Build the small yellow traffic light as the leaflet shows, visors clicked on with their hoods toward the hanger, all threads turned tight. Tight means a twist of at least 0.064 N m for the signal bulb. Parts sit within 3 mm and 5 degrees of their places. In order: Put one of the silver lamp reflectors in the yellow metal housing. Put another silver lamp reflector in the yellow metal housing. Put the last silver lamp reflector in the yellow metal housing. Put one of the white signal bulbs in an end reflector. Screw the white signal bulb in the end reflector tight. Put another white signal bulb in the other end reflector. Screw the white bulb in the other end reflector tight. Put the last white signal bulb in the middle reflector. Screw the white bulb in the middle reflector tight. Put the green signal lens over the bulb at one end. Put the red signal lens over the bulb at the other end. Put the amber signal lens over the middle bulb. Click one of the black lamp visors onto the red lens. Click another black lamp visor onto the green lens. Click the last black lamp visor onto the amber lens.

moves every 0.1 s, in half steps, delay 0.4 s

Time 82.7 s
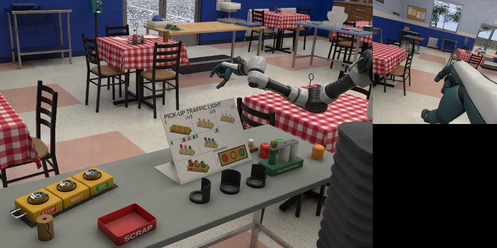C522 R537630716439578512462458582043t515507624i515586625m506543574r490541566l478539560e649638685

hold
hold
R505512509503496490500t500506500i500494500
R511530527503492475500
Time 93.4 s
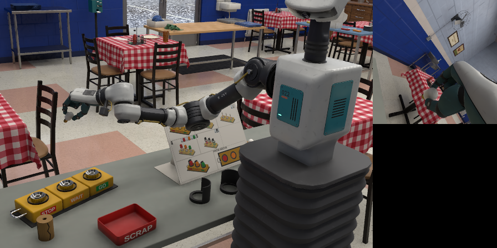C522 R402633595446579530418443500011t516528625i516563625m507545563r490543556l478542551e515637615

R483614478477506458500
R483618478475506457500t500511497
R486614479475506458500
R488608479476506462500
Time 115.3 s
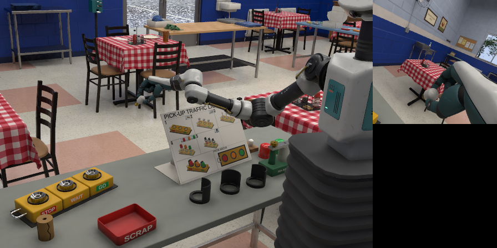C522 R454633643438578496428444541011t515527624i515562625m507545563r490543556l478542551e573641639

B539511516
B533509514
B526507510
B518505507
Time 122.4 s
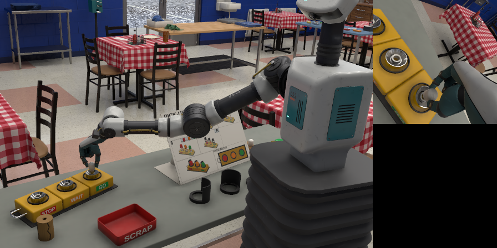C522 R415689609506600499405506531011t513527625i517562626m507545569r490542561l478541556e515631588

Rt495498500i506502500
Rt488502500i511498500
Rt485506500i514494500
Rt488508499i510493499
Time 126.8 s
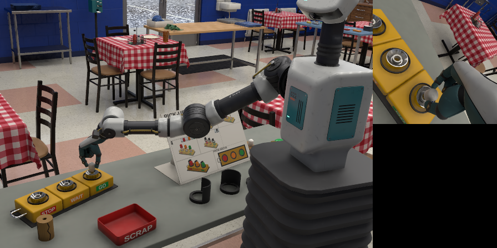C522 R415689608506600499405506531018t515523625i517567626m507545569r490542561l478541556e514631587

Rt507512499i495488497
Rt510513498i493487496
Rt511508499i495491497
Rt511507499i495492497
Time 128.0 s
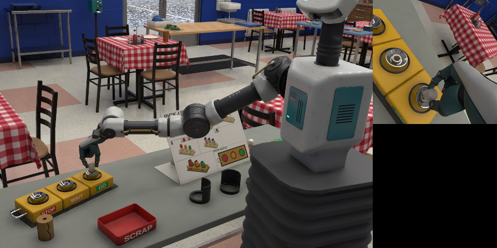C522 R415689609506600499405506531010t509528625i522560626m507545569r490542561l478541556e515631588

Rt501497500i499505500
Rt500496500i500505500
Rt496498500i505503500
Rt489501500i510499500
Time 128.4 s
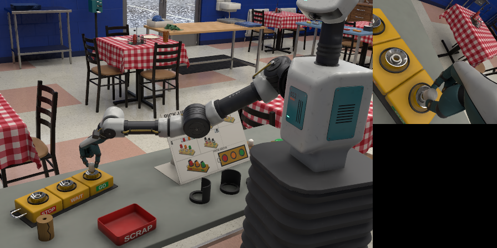C522 R415690609506600499405506531012t515526625i516562626m507545569r490542561l478541556e515631588

Rt486506500i514495500
Rt487507500i512493500
Rt496509499i505492499
Rt504511499i497489498
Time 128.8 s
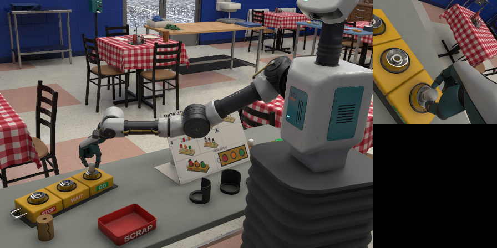C522 R415689609506600499405506531017t511523625i520566626m507545569r490542561l478541556e514631587

Rt510513498i493487496
Rt511508499i494490497
Ri494492497
Rt511507499
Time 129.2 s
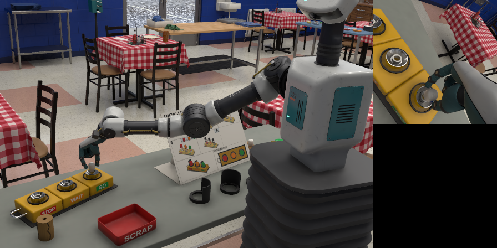C522 R415689609506600499405506531004t501533624i530557625m507545569r490542561l478541556e514631587

Rt511508498i494492496
Rt512509497i494491496
Rt512510497i494491496
Rt512511497i494490496
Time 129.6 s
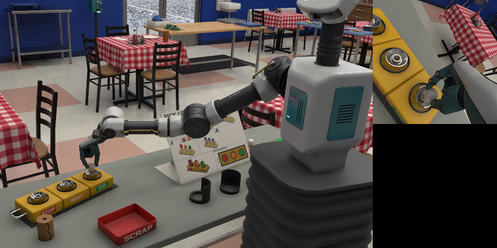C522 R415689609506600499405506531004t504532625i527557625m507545569r490542561l478541556e515631588

Rt511513496i495489496
hold
Rt503500499i497501500
Rt501498500i498504500
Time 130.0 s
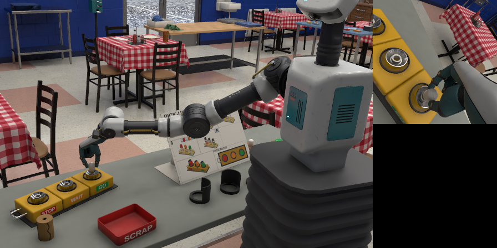C522 R415689609506600499405506531010t510528625i521561626m507545569r490542561l478541556e515631588

Rt500496500i499505500
R504496498t498497500i503504500
Rt492500500i509501500
Rt486504500i513496500
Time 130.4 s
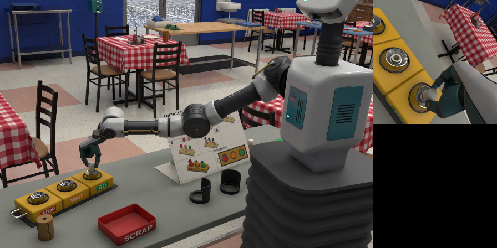C522 R415689609506600499405506531014t515526624i516563626m507545569r490542561l478541556e515631588

Rt485507500i513493500
Rt492508499i507492499
Rt501510499i500491498
Rt508512499i494488497
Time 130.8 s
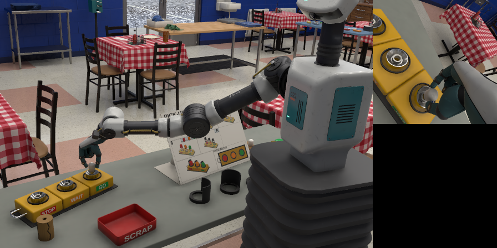C522 R415690609506600499405506531016t508524625i524566626m507545569r490542561l478541556e514631587

Rt510512499i493488497
Rt511507500i495492498
Rt510507499i495492497
Rt511507498i494492496
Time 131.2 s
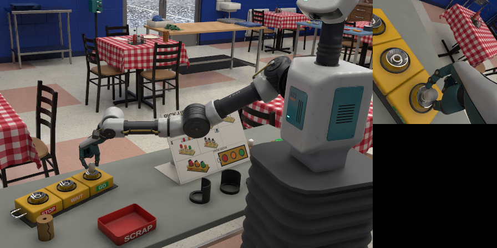C522 R415690609506600499405506531002t502533624i529556625m507545569r490542561l478541556e514631587

Rt512508498i494492496
Rt512510497i494491496
Rt511511497i494490496
Rt511512496i495490496
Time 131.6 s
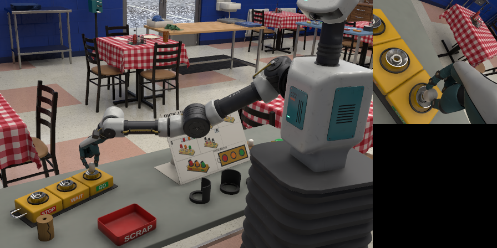C522 R415689609506600499405506531005t504531625i526558626m507545569r490542561l478541556e514631587

Rt510513496i496489496
hold
Rt503499500i498503500
Rt502496500i499506500
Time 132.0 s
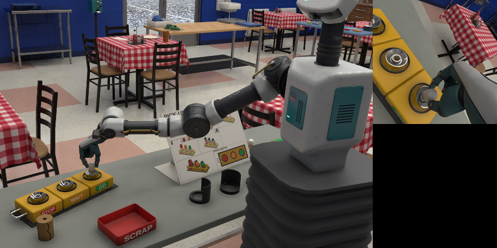C522 R415690609506600499405506531011t511527625i519561626m507545569r490542561l478541556e514631587

Rt499496500i500505500
Rt494498500i505502500
Rt488502500i511498500
Rt485506500i514494500
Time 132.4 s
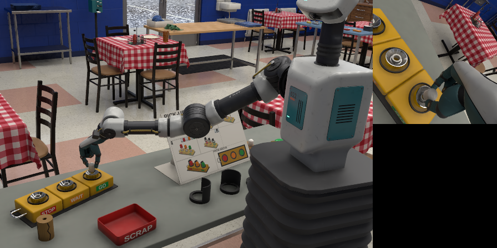C522 R415690609506600499405506531013t515526625i516563626m507545569r490542561l478541556e515631587

Rt489508499i511493499
Rt497509499i503491499
Rt506512499i496489498
Rt510513499i493487497
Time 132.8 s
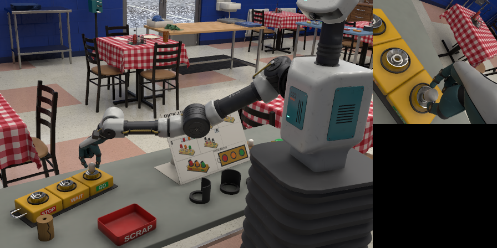C522 R415690608506600499405506531016t507524625i523565626m507545569r490542561l478541556e514631587

Rt511508499i494491497
hold
Rt511508499i494492497
Rt511509498i494492496
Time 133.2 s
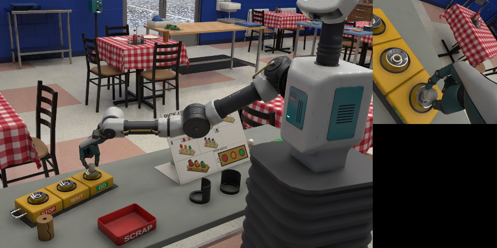C522 R415690609506600499405506531003t502533624i529556625m507545569r490542561l478541556e514631587

Rt512509498i494492496
Rt512511497i494491496
Rt512512496i495490496
Ri496489496
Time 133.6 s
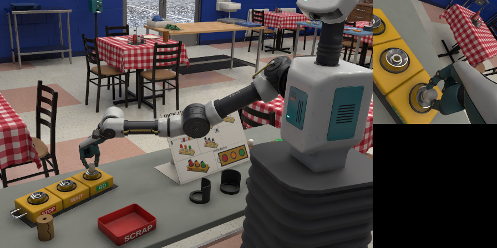C522 R415689609506600499405506531006t505530625i525558626m507545569r490542561l478541556e514631587

Rt509514496
Rt503500500i497501500
Rt502497500i498505500
R504496498t501496499i499505500
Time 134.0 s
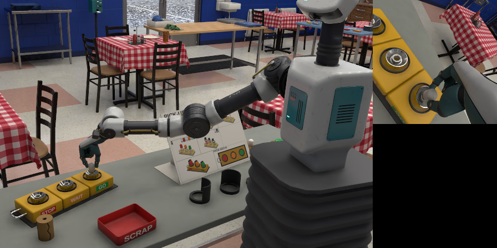C522 R415690609506600499405506531011t512527625i519561626m507545569r490542561l478541556e514631587

Rt497498499i504503499
Rt490500500i509500500
Rt486505500i514496500
Rt486507500i512493500
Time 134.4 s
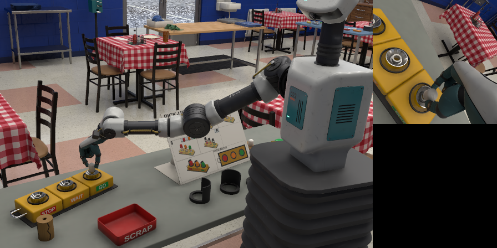C522 R415690609506600499405506531015t515525625i515564626m507545569r490542561l478541556e515631587

Rt493509500i506492500
Rt502511499i498490498
Rt509513499i493487497
Rt512508499
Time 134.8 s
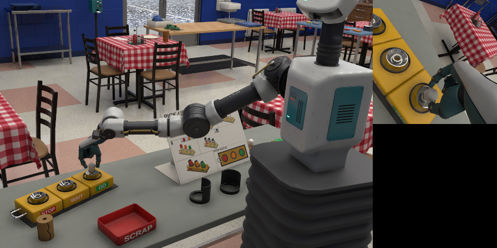C522 R415690609506600499405506531012t502527624i529563626m507545569r490542561l478541556e514631587

hold
Rt511507499i495492497
Rt511508498i494492496
Rt511509498i493492496
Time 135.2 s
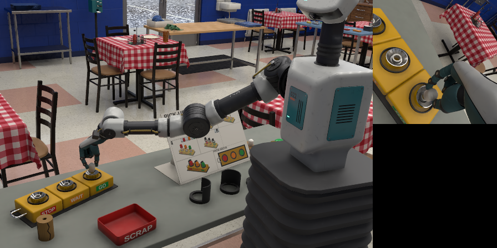C522 R415690609506600499405506531002t502533624i528556626m507545569r490542561l478541556e514631587

Rt512510497
Rt512511497i495490496
Rt511512496i495489496
Rt510513496
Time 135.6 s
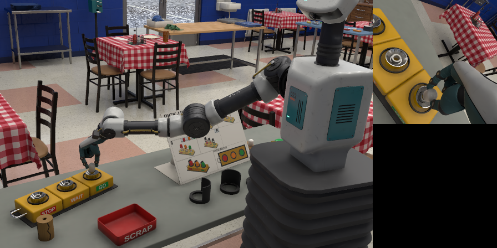C522 R415690609506600499405506531007t506530625i524559626m507545569r490542561l478541556e514631587

Rt504500499i496501499
Rt502498500i499504500
Rt502496500i500506500
Rt499497500i502504500
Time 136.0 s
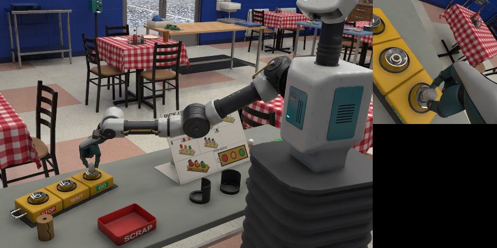C522 R415690609506600499405506531011t512527625i517561626m507545569r490542561l478541556e514631587

Rt493499500i507501500
Rt487503500i512497500
Rt486507500i514493500
Rt490508500i509492500
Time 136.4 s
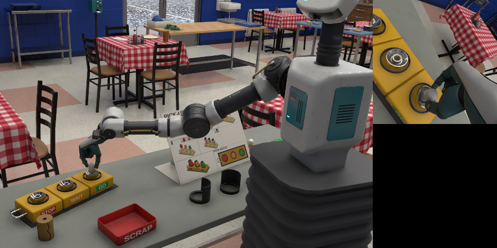C522 R415690609506600499405506531017t515523625i516566626m507545569r490542561l478541556e514631587

Rt499510500i501491499
Rt507512499i495488497
Rt510513498i493487496
Rt511508499i494491497
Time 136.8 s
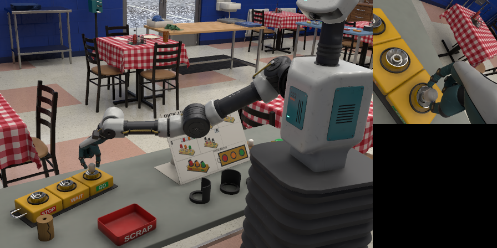C522 R415690609506600499405506531010t500528625i531561626m507545569r490542561l478541556e514631587

hold
Rt511507498i494492496
Rt511509498i494492496
Rt512510497i494492496
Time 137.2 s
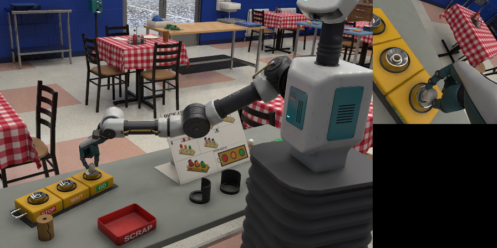C522 R415690609506600499405506531002t502533625i529556625m507545569r490542561l478541556e514631587

Rt512511497i494491496
Rt512512496i495490496
Rt510513496i496489496
hold
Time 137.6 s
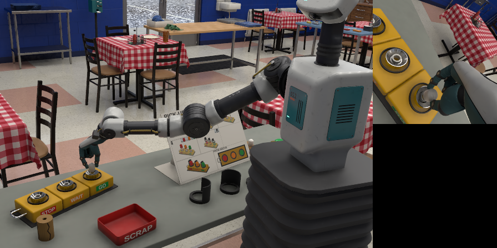C522 R415690609506600499405506531008t506530625i524559626m507545569r490542561l478541556e514631587

Rt502499499i497502500
Rt501497499i499505500
Rt500496499i500505500
Rt496498500i505503500
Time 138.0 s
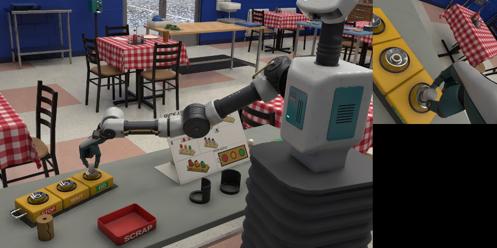C522 R415690609506600499405506531011t514527625i517561625m507545569r490542561l478541556e514631587

Rt489501500i510499500
Rt486506500i514495500
R504496500t487508500i512493500
Rt495509500i504492499
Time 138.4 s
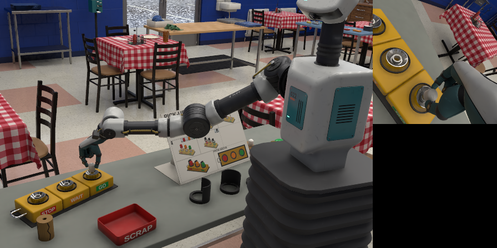C522 R415690609506600499405506531017t515524624i516566625m507545569r490542561l478541556e514631587

Rt504511500i497489498
Rt510513499i493487497
Rt511508499i494491497
Rt511507499
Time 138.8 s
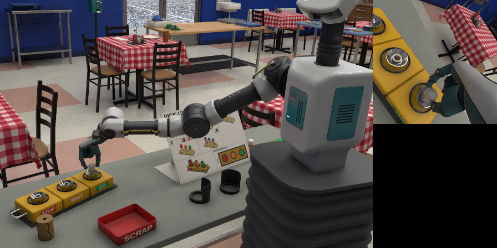C522 R415690609506600499405506531009t500529624i531561626m507545569r490542561l478541556e514631587

Rt511507499i494492497
Rt511508498i494492496
Rt511509497i494491496
Rt512511497i494491496
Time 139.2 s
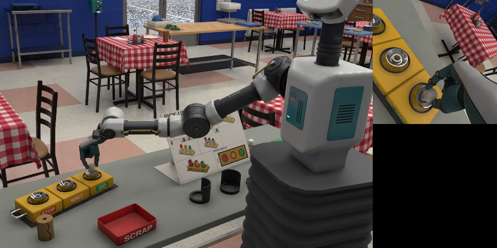C522 R415690609506600499405506531003t502533624i528556625m507545569r490542561l478541556e514631587

Rt511512497i494490496
Rt510513496
Rt509514496i497489496
Rt504500499i498501500
